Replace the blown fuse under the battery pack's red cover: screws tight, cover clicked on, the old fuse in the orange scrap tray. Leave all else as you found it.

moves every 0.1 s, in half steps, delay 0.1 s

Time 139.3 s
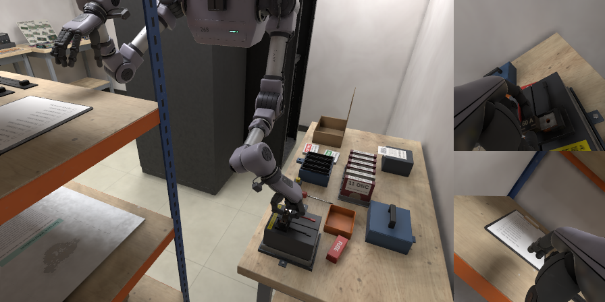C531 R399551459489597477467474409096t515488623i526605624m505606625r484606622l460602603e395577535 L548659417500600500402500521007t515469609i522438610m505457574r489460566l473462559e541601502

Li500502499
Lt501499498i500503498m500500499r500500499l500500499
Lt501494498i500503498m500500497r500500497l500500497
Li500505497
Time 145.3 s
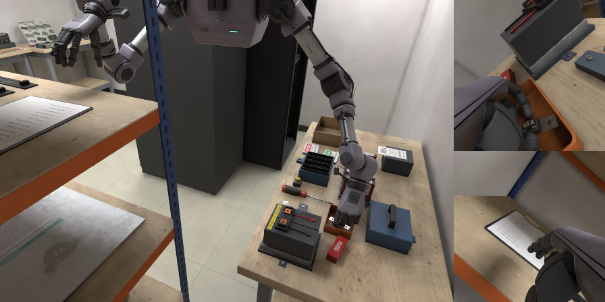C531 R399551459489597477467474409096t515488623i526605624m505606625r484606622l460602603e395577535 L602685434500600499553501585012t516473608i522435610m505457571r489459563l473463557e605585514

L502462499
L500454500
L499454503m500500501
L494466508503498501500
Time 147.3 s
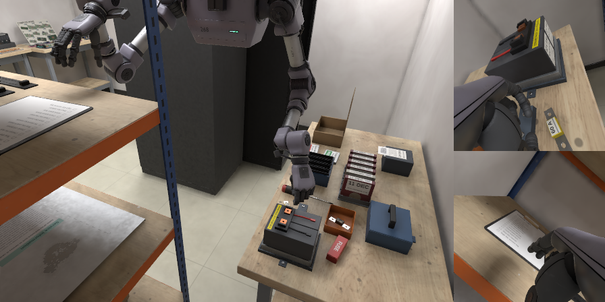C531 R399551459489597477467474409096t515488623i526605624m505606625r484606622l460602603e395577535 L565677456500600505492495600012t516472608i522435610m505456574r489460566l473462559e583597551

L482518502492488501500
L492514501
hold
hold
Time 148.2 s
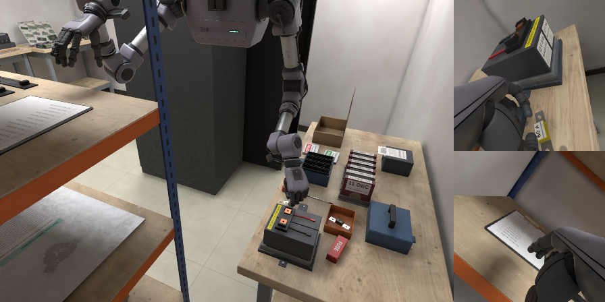C531 R399551459489597477467474409096t515488623i526605624m505606625r484606622l460602603e395577535 L561681456500600500486500599014t516474608i523433610m505456574r489460566l473462559e575599552

L498530501
L500518500
hold
hold
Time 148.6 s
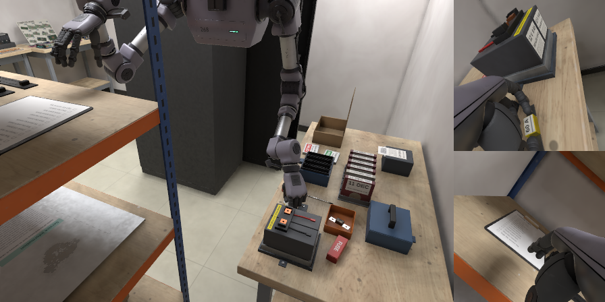C531 R399551459489597477467474409096t515488623i526605624m505606625r484606622l460602603e395577535 L560687456500600500486500599020t516477608i523429610m505456574r489460566l473462559e573600550

hold
L500500500
Lt500498500i500502500
Lt500495500i500505500
hold
Li500505500
Li500505500
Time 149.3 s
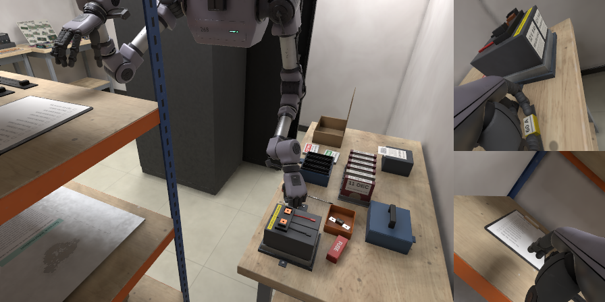C531 R399551459489597477467474409096t515488623i526605624m505606625r484606622l460602603e395577535 L560687456500600500486500599014t516474608i523433610m505456574r489460566l473462559e572600550

Lt500501500i500501500
Li500502499m500500499
Lt501498499i500503498m500500497r500500498l500500498
Lt501495498i500506497r500500497
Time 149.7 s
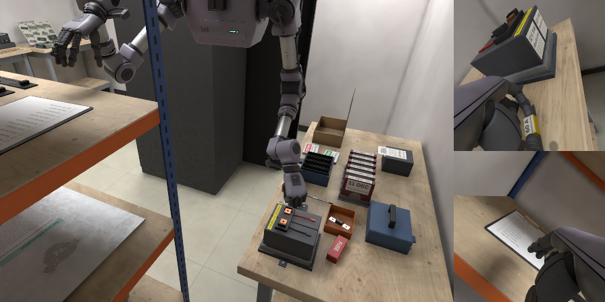C531 R399551459489597477467474409096t515488623i526605624m505606625r484606622l460602603e395577535 L560687456500600500486500599013t515474608i522436610m505456574r489460566l473462559e572600550

L500496500m500500497l500500497
L500492500t500493498i499506498m500500497r500500497
L500484500m500500497r500500497l500500498
L500474500m500500497l500500498
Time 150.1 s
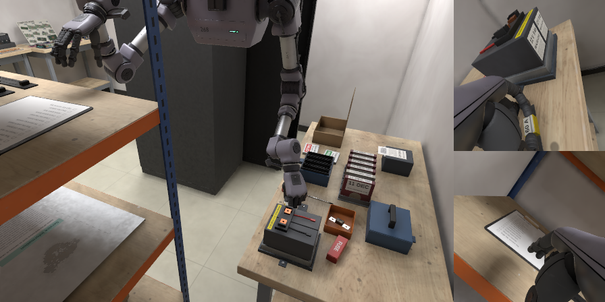C531 R399551459489597477467474409096t515488623i526605624m505606625r484606622l460602603e395577535 L560685456500600500486500599011t515473608i522437609m505456570r489460562l473462556e573600550

L501458496i499507497m500500497r500500497l500500498
L501442491t502494498m500500497l500499498
L498420473500504500500
L495406458501508497500m500500497r500499498l500499498
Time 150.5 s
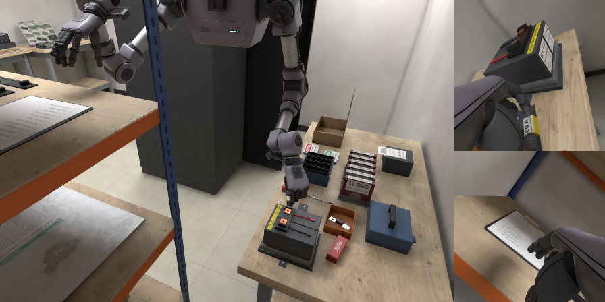C531 R399551459489597477467474409096t515488623i526605624m505606625r484606622l460602603e395577535 L560676455500600500486500599011t515473608i522437609m505456566r489460559l473462554e575599552

L491406438501512497500
L486416425502514499500
L482424411502518499500m500499499r500499499l500499499
L476434407502524499500
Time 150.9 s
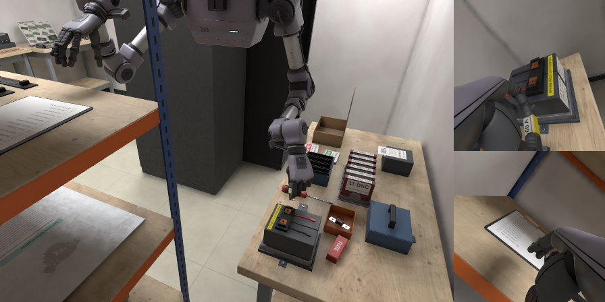C531 R399551459489597477467474409096t515488623i526605624m505606625r484606622l460602603e395577535 L558657441501600501496499600011t515473608i522437609m505456564r488459557l473461552e581599545

L469450405500530500500
L465466404501532502500
L468494420499530503500
L472520440499526503500
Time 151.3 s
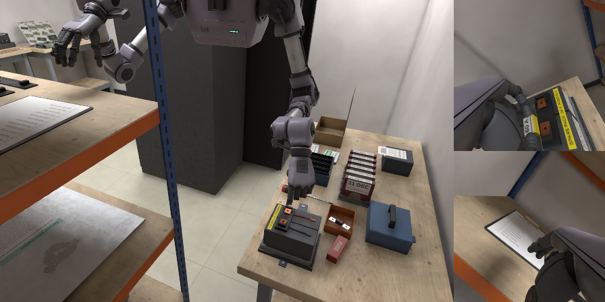C531 R399551459489597477467474409096t515488623i526605624m505606625r484606622l460602603e395577535 L552648422501600501517499599012t515473608i522437609m505455563r488458556l472460551e580600525

L483538468498516501500
L492538488498506501500
L497526499
L500510500
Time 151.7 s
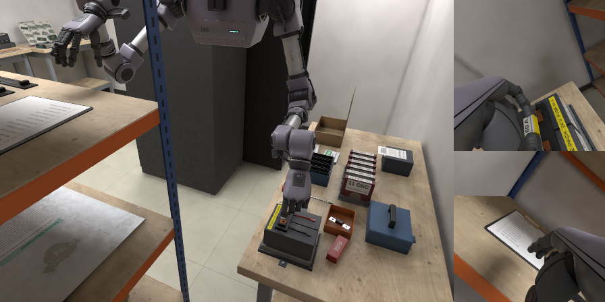C531 R399551459489597477467474409096t515488623i526605624m505606625r484606622l460602603e395577535 L549655415500600500527500596012t515473608i522437609m505455563r488458556l472460551e575601517

hold
hold
hold
hold
L500502500491498490500
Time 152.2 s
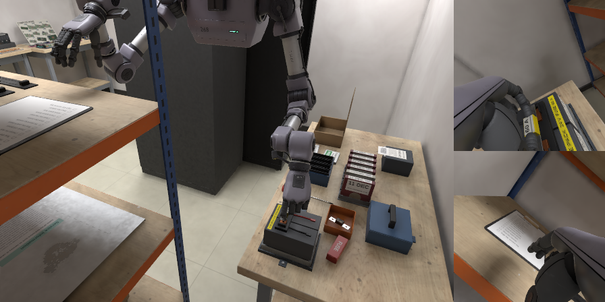C531 R399551459489597477467474409096t515488623i526605624m505606625r484606622l460602603e395577535 L549655415500600500526500596012t515473608i522437609m505455563r488458556l472460551e574601517

L502506499482496483500
L497508503476496478500
L497506503477496476500
L497506503486498482500
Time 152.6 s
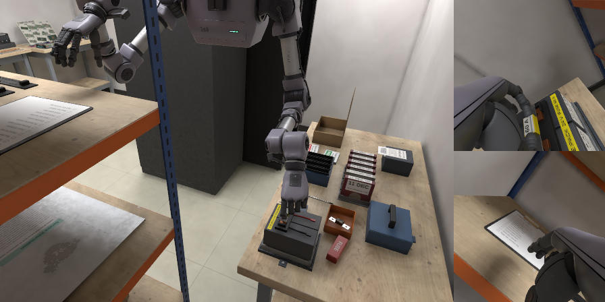C531 R399551459489597477467474409096t515488623i526605624m505606625r484606622l460602603e395577535 L549656415510599489525508597012t515473608i522437609m505455563r488458556l472460551e570603521

L496506501493500490500
L501504502
L501504504502500499500
L501504502508500498500
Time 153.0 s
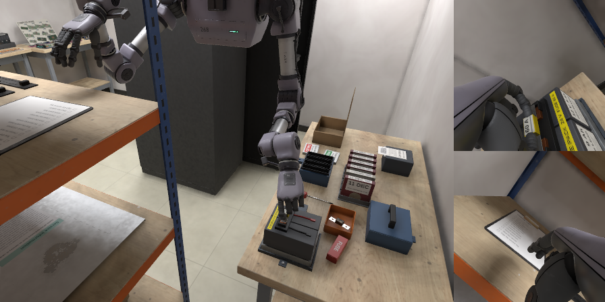C531 R399551459489597477467474409096t515488623i526605624m505606625r484606622l460602603e395577535 L549657415519597483525512596012t515473608i522437609m505455563r488458556l472460551e565604525

L499504498513500494500
L496504499513500500500
L496502501509500510500
L502502499509500520500
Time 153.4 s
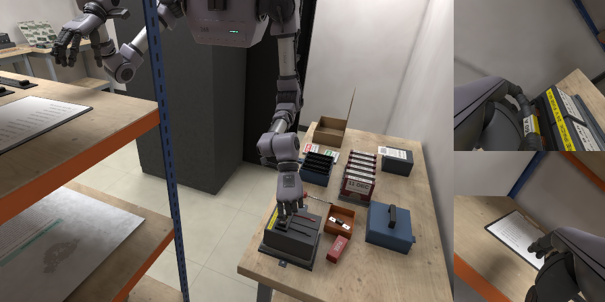C531 R399551459489597477467474409096t515488623i526605624m505606625r484606622l460602603e395577535 L548658415521597489525505597012t515473608i522437609m505455563r488458556l472460551e564604522

L504504499512500525500
L505504496512500525500
L503502497511500520500
L504502499506500511500
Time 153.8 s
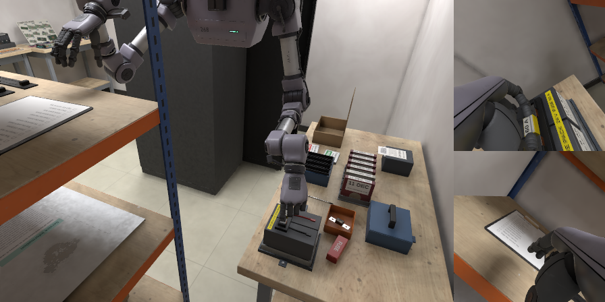C531 R399551459489597477467474409096t515488623i526605624m505606625r484606622l460602603e395577535 L548659415505600497525502597012t515473608i522437609m505455563r488458556l472460551e571603519

L502500499
hold
hold
hold
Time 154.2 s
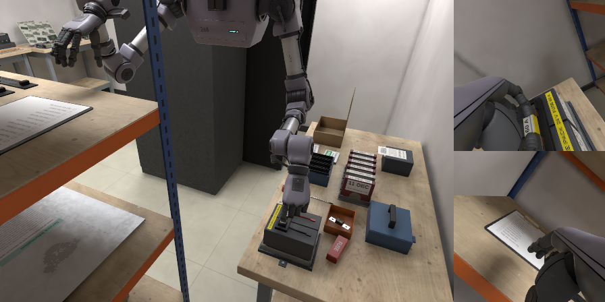C531 R399551459489597477467474409096t515488623i526605624m505606625r484606622l460602603e395577535 L549659415500600499525501597012t515473608i522437609m505455563r488458556l472460551e573602518

Lt501497500i500504499
Lt501500500i500501500
Lt500501500i500499500
hold
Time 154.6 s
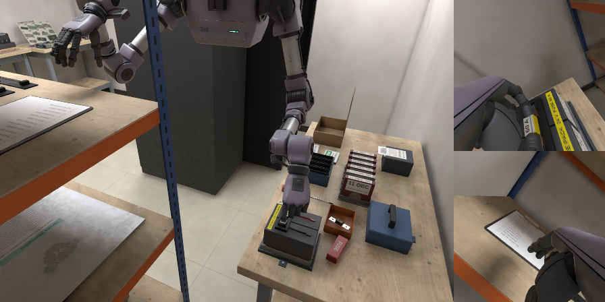C531 R399551459489597477467474409096t515488623i526605624m505606625r484606622l460602603e395577535 L549659415501600499525501597013t516473608i522437610m505455563r488458556l472460551e573602518

Lt500501500i500499500
Lt500502500i500499500
Lt500504500i500497500
hold
Lt500501500i500497500m500501503r500501503l500501502
Lt500498500m500501507r500501505l500501504
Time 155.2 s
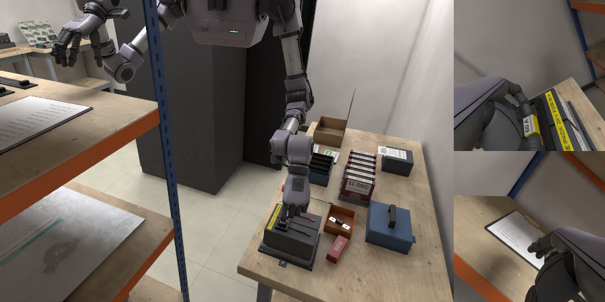C531 R399551459489597477467474409096t515488623i526605624m505606625r484606622l460602603e395577535 L549659415501600499525501597018t515477608i523433610m505455563r488458556l472460551e573602518

L500498500m500502507r500501505l501502505
L500492500m500500506r500501506l500501505
L500484500m500500505r500501505l500501504
L500474500
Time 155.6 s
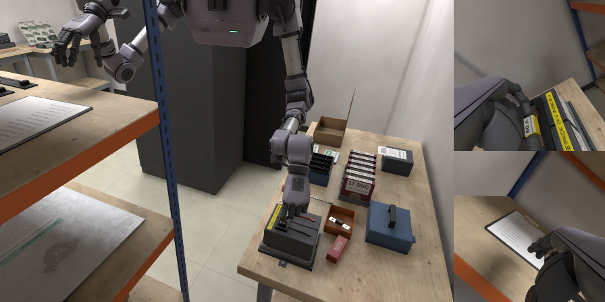C531 R399551459489597477467474409096t515488623i526605624m505606625r484606622l460602603e395577535 L549658415501600499525501597017t516476608i523432610m505457570r489459562l473462557e573602518

L504464505501494502500
L510458511501484502500l500500501
L519468525500470500500
L527486539500456500500
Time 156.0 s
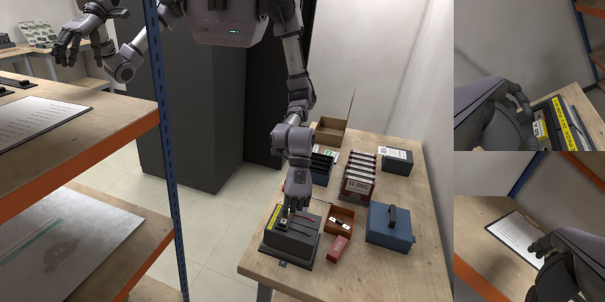C531 R399551459489597477467474409096t515488623i526605624m505606625r484606622l460602603e395577535 L550651416500600499519501598016t516475608i523431610m505457574r489460566l473463559e576601519

L534506552500444500500
L539522555500438500500
L539534555502438499500
L541544556502436499500
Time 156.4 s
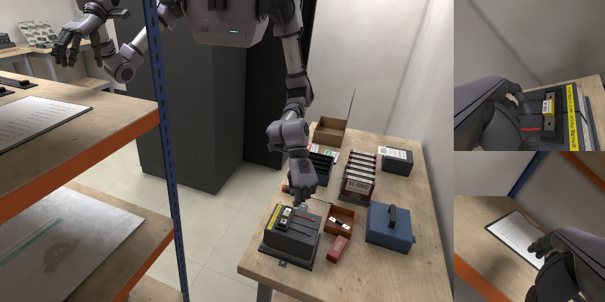C531 R399551459489597477467475409096t515488623i526605624m505606625r484606622l460602603e395577535 L556651426500600499483501598016t516475608i523431610m505457574r489460566l473462560e575602529

L539552557500434500500
L539562557500434500500
L538570553500440500500
L534576546502446499500
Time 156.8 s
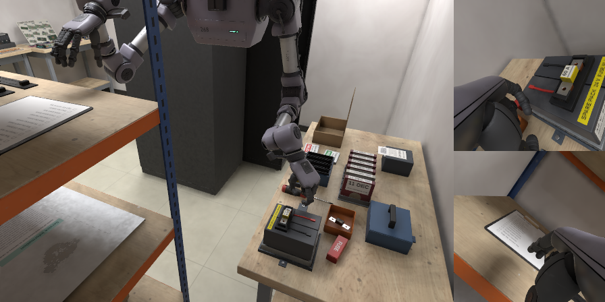C531 R399551459489597477467475409096t515488623i526605624m505606625r484606622l460602603e395577535 L565661438500600500441500580016t516475608i523431610m505457574r489460566l473462560e571603537

L526574534502460499500
L512562517500476500500
L507542508
L501520504499496498500
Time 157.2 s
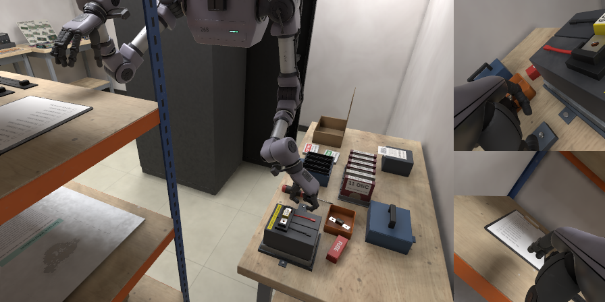C531 R399551459489597477467474409096t515488623i526605624m505606625r484606622l460602603e395577535 L570676445500600500420500560016t516475608i523431610m505457574r489460566l473462560e567604536

hold
L499500498500500500500
hold
hold
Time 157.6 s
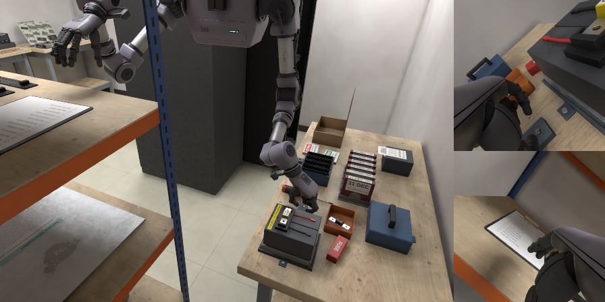C531 R399551459489597477467474409096t515488623i526605624m505606625r484606622l460602603e395577535 L570679445500600500419500558016t516475608i523431610m505457574r489460566l473462560e566604536

hold
L500510500t500499501i500502500
L500520500t500496501i500505500
L498522501t500496500
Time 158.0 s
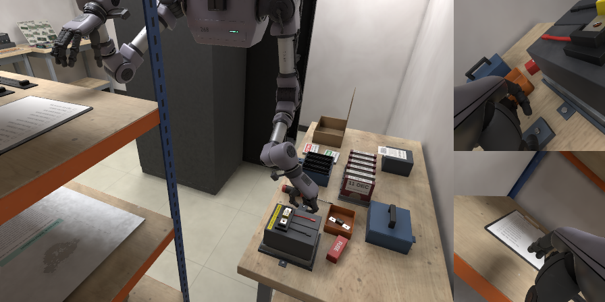C531 R399551459489597477467474409096t515488623i526605624m505606625r484606622l460602603e395577535 L570680445500600500419500558015t516475608i523432610m505457574r489460566l473462560e566604536

L498518501t500496500i500505500
hold
hold
Lt500498500
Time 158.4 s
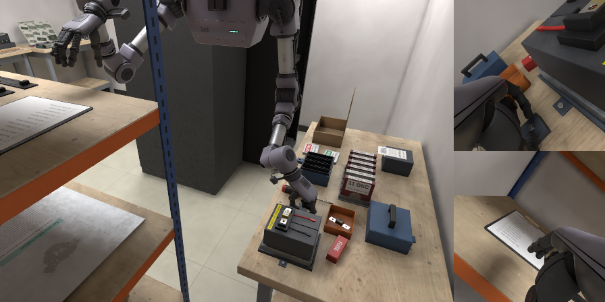C531 R399551459489597477467474409096t515488623i526605624m505606625r484606622l460602603e395577535 L570683445500600500419500558008t516470609i522438610m505457574r489460566l473462560e565604535

Lt500500499i500502499l500500499
Lt500502500i500502500l500500499
Lt500499500i500505500l500500501
Lt500495500i500505500l500500501
Li500505500
Lt500495500i500505500
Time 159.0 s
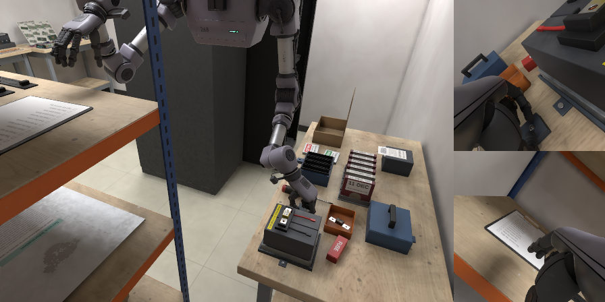C531 R399551459489597477467474409096t515488623i526605624m505606625r484606622l460602603e395577535 L570683445500600500419500558005t516469609i522443610m505457574r489460566l473463560e565604535

Lt500497500i500505500
Lt500497500i500505500
Lt500499500i500501500
L500502500t500498498i500503498l500500499
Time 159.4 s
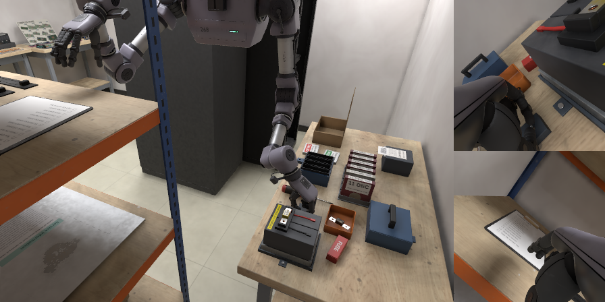C531 R399551459489597477467474409096t515488623i526605624m505606625r484606622l460602603e395577535 L570683445500600500419500558000t516465609i521447610m505457574r489460566l473462560e565604535

Lt501496497i500505496m500500497r500500498l500500498
Lt501494496i500507495r500500497l500500497
L500498500m500500497
L500494500t501492497m500500497r500500497l500500498
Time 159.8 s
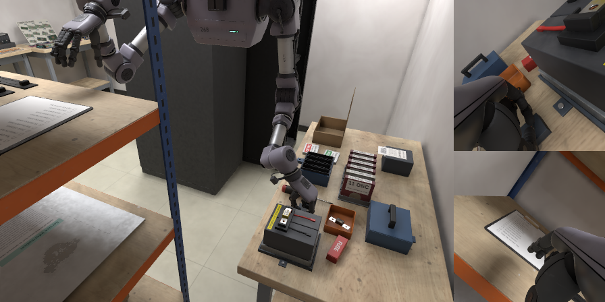C531 R399551459489597477467474409096t515488623i526605624m505606625r484606622l460602603e395577535 L570683445500600500419500558000t515465608i521448610m505457572r489460564l473462558e565604534

L500484500m500500497r500500497l500500498
L497472499500498500500m500500497l500500498
L493454490500494500500m500500497r500500497l500500498
L484436476500486500500
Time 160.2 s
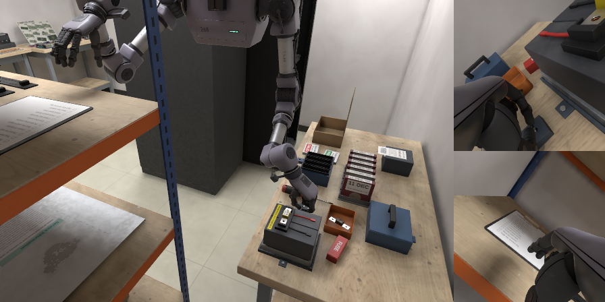C531 R399551459489597477467474409096t515488623i526605624m505606625r484606622l460602603e395577535 L570680445500600500418500558000t515465609i521448610m505457568r489460560l473462555e565604535

L469418455500476500500m500500497r500499497l500499498
L455404439500466500500
L447402427500458500500
L445410421502454499500m500499498r500499499l500499498
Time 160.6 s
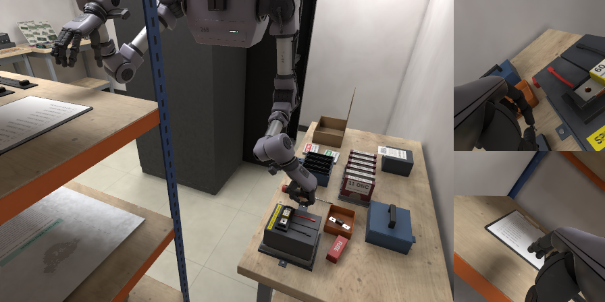C531 R399551459489597477467474409096t515488623i526605624m505606625r484606622l460602603e395577535 L564664437500600499410500544000t515465609i521448610m505457565r488459557l473462553e560605528

L439418415502452499500
L436428411500450500500
L443458420500454500500m500499499r500499499l500499499
L457494438502464499500
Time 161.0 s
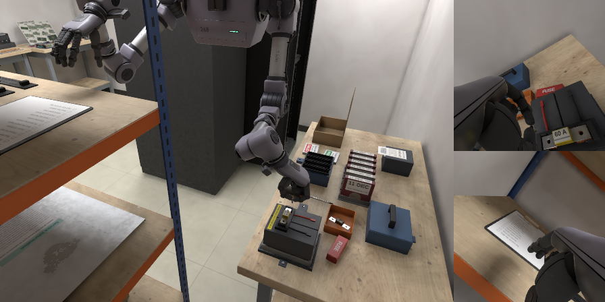C531 R399551459488597477467474409096t515488623i526605624m505606625r484606622l460602603e395577535 L552647420500600499401500511000t515465609i521448610m505456563r488458556l472461551e544601503

L471522461502476499500
L483536480500488500500
L495530497
L500512500
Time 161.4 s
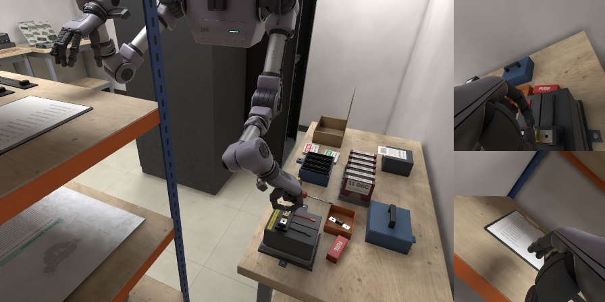C531 R399551459489597477467474409096t515488623i526605624m505606625r484606622l460602603e395577535 L545649411500600501400500492000t515465609i521448610m505455562r488457556l472460551e536594489

hold
hold
hold
L502504499
L502510499
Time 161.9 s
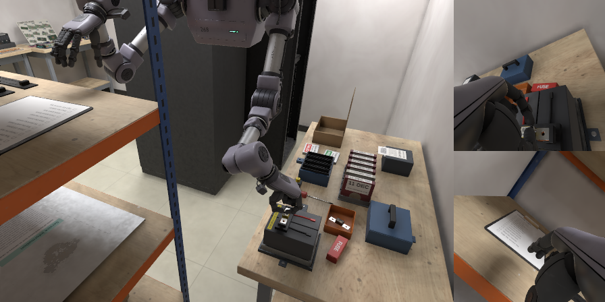C531 R399551459489597477467474409096t515488623i526605624m505606625r484606622l460602603e395577535 L545651411500600500400500492000t515465609i521448610m505455562r488457555l472460551e536594489

L502516499
L500518500
L500518500
L500514500
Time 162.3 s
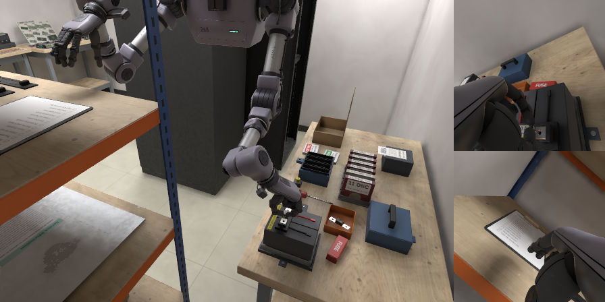C531 R399551459489597477467474409096t515488623i526605624m505606625r484606622l460602603e395577535 L546654411500600500400500492000t515465609i521448610m505455562r488457555l472460551e536594488

L500512500
L500508500
L500506500
L500504500
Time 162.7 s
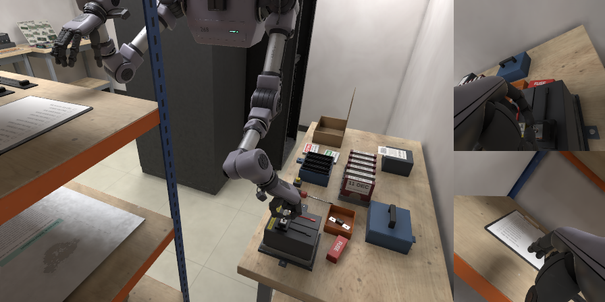C531 R399551459489597477467474409096t515488623i526605624m505606625r484606622l460602603e395577535 L546656411500600500400500492000t515465609i521448610m505455562r488457555l472460551e535594488

L500504500
L500506500
hold
hold
